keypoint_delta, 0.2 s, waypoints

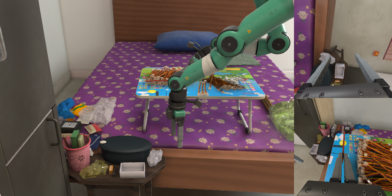R 118 483 1261, -76 64 3, 4 0 100, 5. L 103 633 987, 0 100 0, 18 0 -98, 80. Base. Camera 1281, -1 42 91, 100 2 0

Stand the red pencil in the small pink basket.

R500493500501500506500500495 L500500500 B500500500
